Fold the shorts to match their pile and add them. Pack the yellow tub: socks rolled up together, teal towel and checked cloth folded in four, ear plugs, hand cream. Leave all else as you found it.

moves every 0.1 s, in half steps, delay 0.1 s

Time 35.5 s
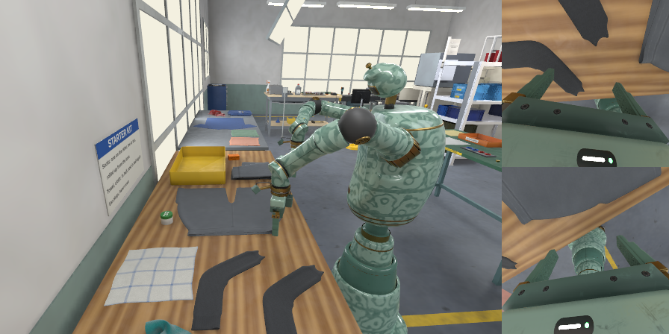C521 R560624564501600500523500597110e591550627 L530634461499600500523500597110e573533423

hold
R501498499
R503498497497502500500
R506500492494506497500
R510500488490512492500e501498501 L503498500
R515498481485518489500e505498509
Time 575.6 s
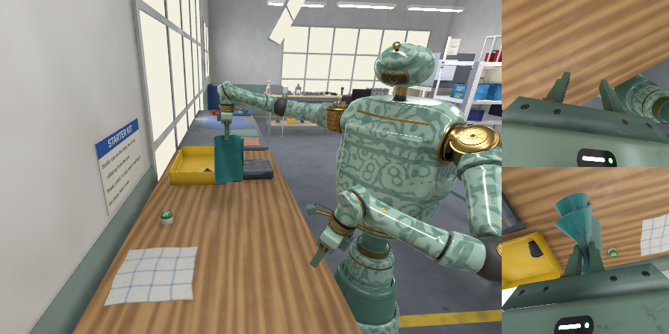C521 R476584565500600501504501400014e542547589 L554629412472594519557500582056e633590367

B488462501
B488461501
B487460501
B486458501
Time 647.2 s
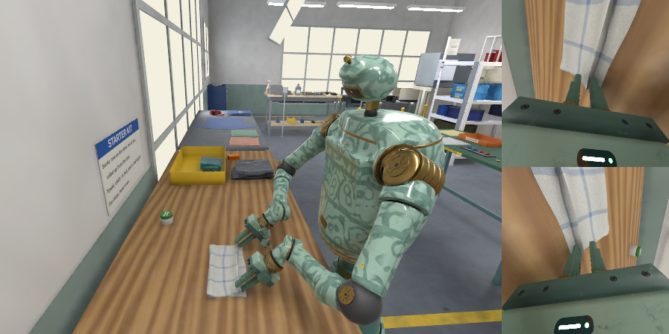C521 R495672482426567493433426494017e549615554 L498671424426567493567574506017e567618363

R538494503500500500503 L538494503500500500505
R539490505 L540490502e516502491
R538488503 L538488503500500500497
R524492502 L524492502
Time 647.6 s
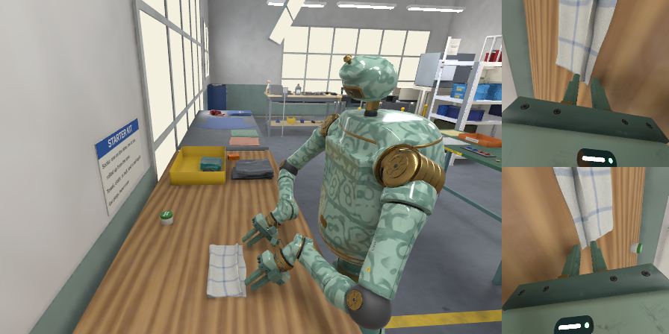C521 R503671483426567493433426494020e552616556 L506670424426567493567574506022e571619362

hold
hold
hold
hold
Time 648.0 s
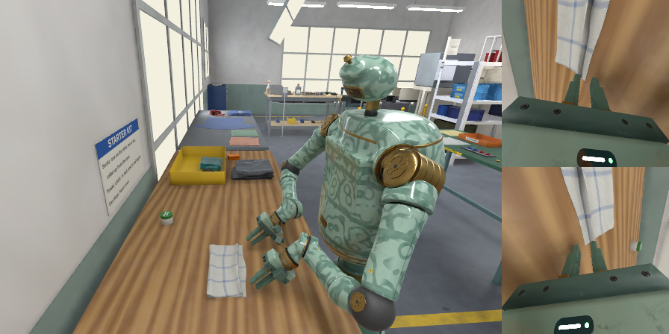C521 R506670483426567493433426494020e554616557 L509669425426567493567574506020e573619361

hold
R501482504505496493503 L504484496503498494504
R504468510506494486507 L509470489506496486508
R504462513508494482500 L511464485506496483500
R502462511509492483504 L509466483505496485504
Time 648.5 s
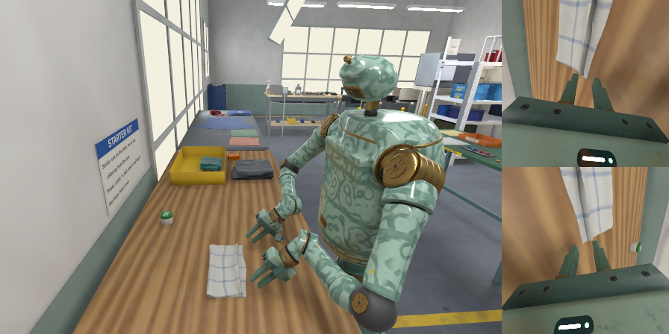C521 R507666484430571493430430490027e553614559 L510666424429570494570571509028e573618359

R502462509511492482500 L508466485505494485500
R504464507509490481504e476476506 L506466483506494483503
R504466504509488481500e473474506 L505466482506494483500
R503468500509486483503 L504466480506496486500
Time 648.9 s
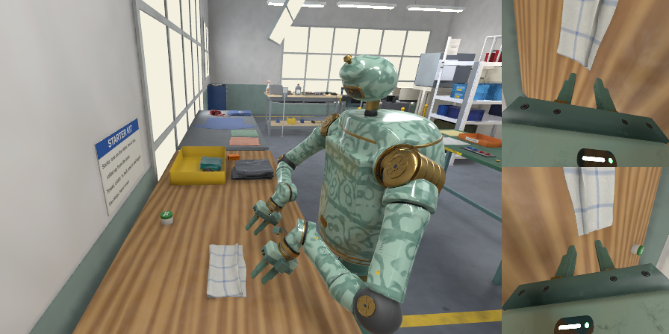C521 R507658486441580494422441481035e549610561 L512658420439579495578561515035e573616356

R497468497509484483500 L505466479508496488500
R493466495509482483503 L505466479508496488505
R489466494509480483500 L502466479508496488500
R486468491509480483503 L500466479508496488500
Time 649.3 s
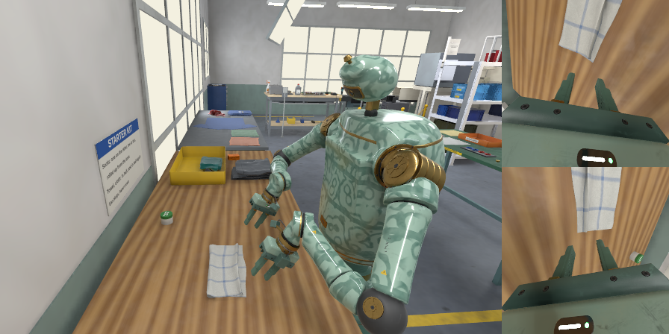C521 R507651486452588494418453467041e543604561 L513651416447585498583552520040e572612352

R482470489509480483500 L501468477508496488500
R479472489509480483503 L501470477509496489504
R477472486509482486500 L498470477509496489500
R474474483509482486503 L498474477508496488500
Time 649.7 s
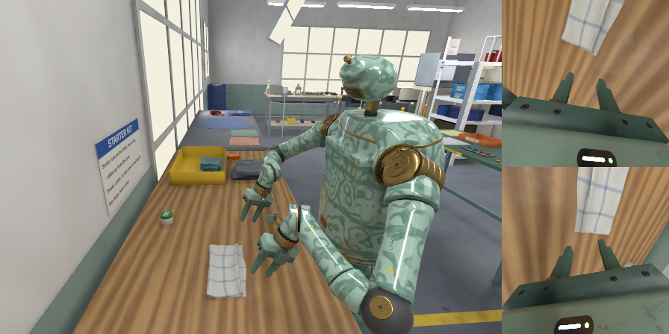C521 R503645484465593494419466452047e536598558 L513644411454589502586544526044e572607347

R473478482508482485500 L498476477506496489500
R473478482506484486500 L497478479508498490504
R471480480508484488500 L495478480508498490500
R470482479508484488505 L495480480508496490500
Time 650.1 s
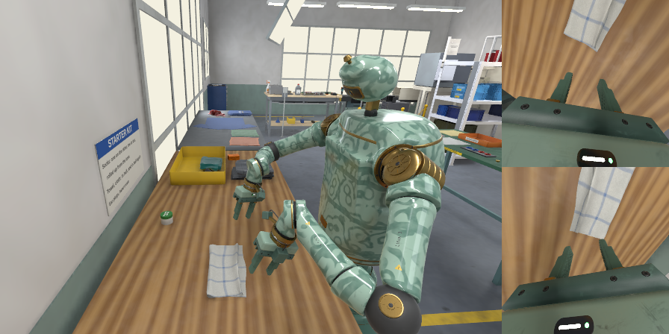C521 R497640480476597496423478440050e529593552 L513638406462592507589535530048e571601342

R470486479506484489500 L495482480506496492500
R473488479505486490500 L497484481506498492500
R484492488505492493500 L498490489
L499498496501500499505
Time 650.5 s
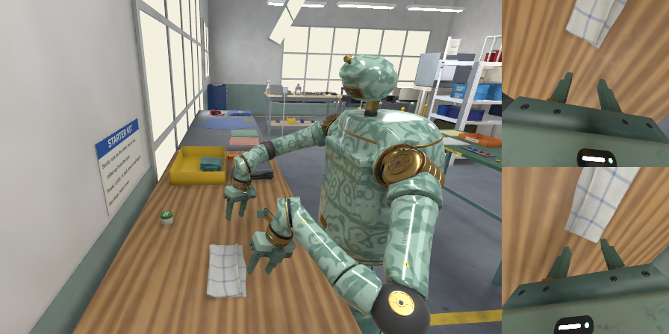C521 R491637475485599498430488430055e523590544 L511635402468594511590527534048e571596339

R500500500
hold
L501498501500500500497
hold
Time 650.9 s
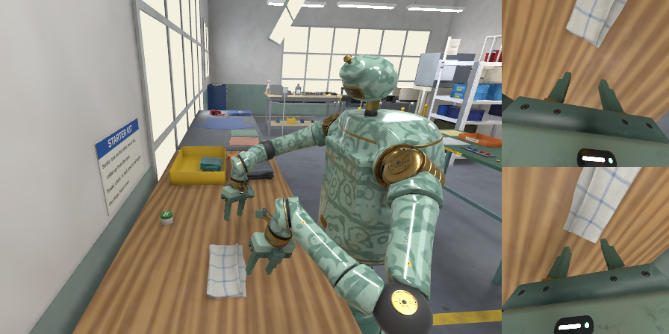C521 R490637475486599499430490429055e522589543 L511634401468594511590526534053e572596338

hold
R498506491500492500504 L501500499
R497514481500482497500 L504498496
R495518477502478496500 L505498493
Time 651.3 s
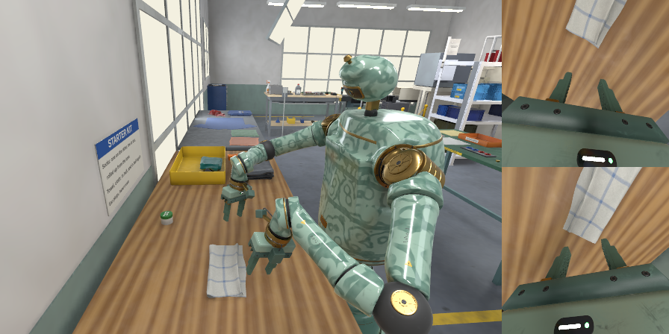C521 R489637474486599499432490428059e522589542 L511634401468594511590526534050e572596338

R494520476503478497500 L506498495
R494520478503478497500 L507498496
R495522477502478496500 L507498496
R495524477500478497504 L509496495
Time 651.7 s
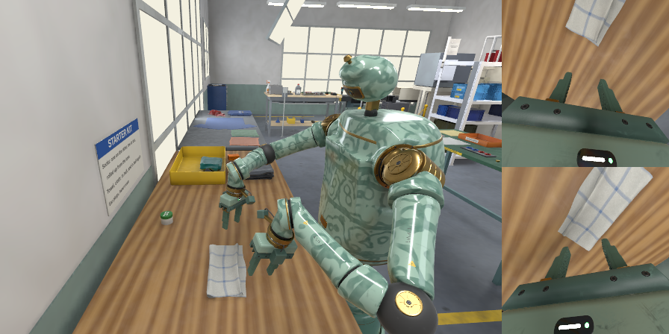C521 R488642469490599499445493417059e522592536 L512634400468594511590526534050e573595337

R494524478500476497500 L509496495
R495526480502474496500 L510496496
R495528480503474497500 L512496495
R495530480503474497500 L513496494
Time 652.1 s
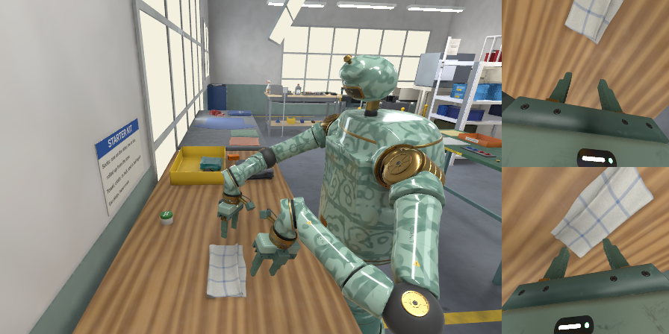C521 R487647464494600498461496408063e522595530 L514633399468594511590526534050e574594336

R497530479502474496500 L514496495
R497530481502474496505 L514496495
R496530484502474496503 L513494496
R496532484500474497500 L514494495500498497500
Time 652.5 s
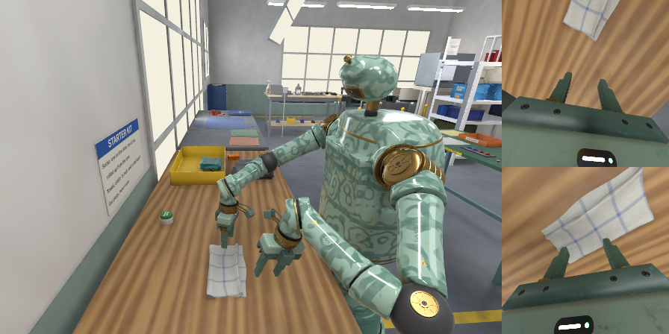C521 R486654460498600499480499402068e523597523 L517633398468594511590527534050e577592334

R498532486501476499500 L514496495502496496500
R499532487501482499500 L516496496506490492500
R498532489500488500500 L519494497510486488500
R496532490499492501500 L521494497512484486500
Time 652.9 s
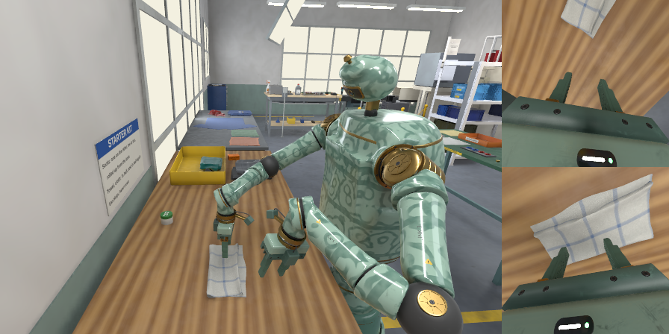C521 R485661456500600500497500400066e524599517 L520632397471595512590523538050e578590332

R498532491500492503500 L520494498512484486500
R500532492500492500500 L520494498510486488500
R499530493500492500500 L520494498509486486500
R497530494499492501500 L521494500509486486500
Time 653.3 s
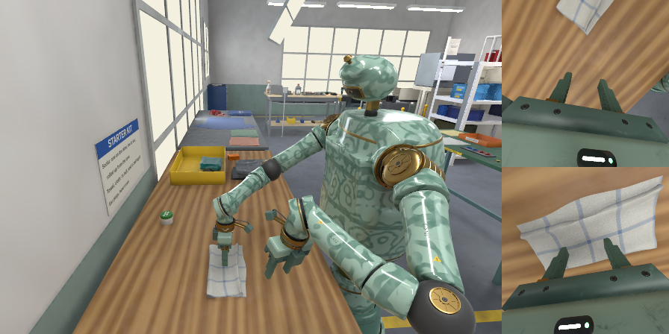C521 R485669454500600500504500400066e526601513 L524630396478596517586511550050e581587330

R500528494499492501500 L518494499509486489500
R500516497 L513496499507492493500
hold
R500500500
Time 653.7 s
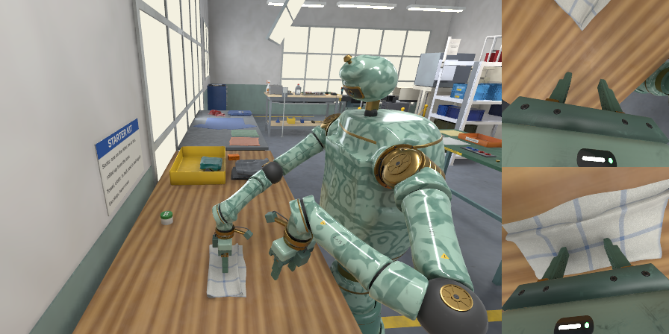C521 R485674453500600500509500400066e527603510 L528629396484596522582500558050e583584329

hold
hold
R500504500
R500510500
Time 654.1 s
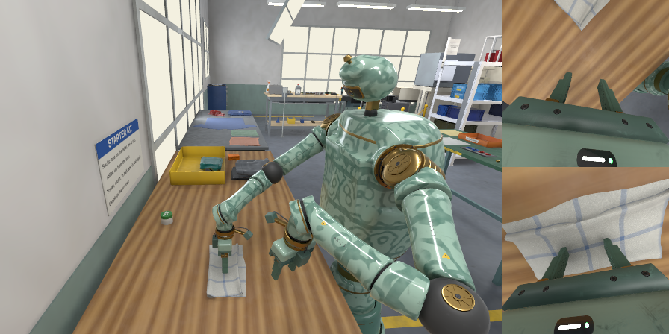C521 R484675453500600499509499400066e527603510 L528629396484596522582500558050e583584329

R503514500
R501514501
R500510500
R500508500
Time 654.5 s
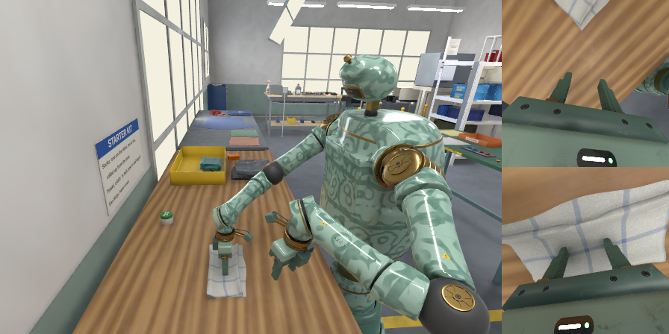C521 R485677453500600500509500400066e528603508 L528629396484596522582500558050e583584329

hold
R500506500
hold
R500504500
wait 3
